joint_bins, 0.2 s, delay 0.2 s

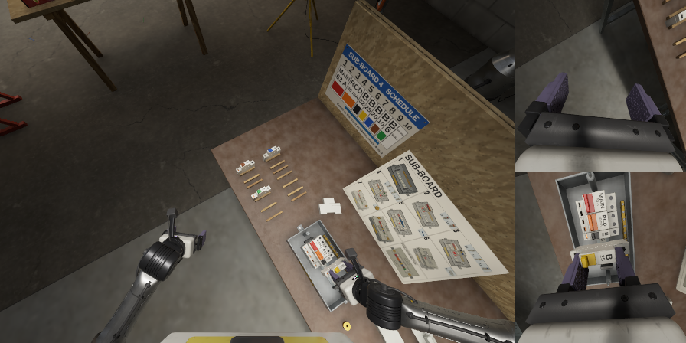R joints -11 71 -66 137 -8 -52 58, 149 -271 159, 32 19 -93, 50 -87 0, 45. L joints -29 27 -16 134 5 -74 23, 264 233 174, 42 -6 -90, -13 -99 0, 94. Torso joints 648. Base. Head 0 69. Camera 216 0 891, 36 0 -93, 0 -100 0

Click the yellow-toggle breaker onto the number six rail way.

128 119 128 110 126 140 128 80 128 128 128 128 128 128 128 255 128 128 128 128 128 128
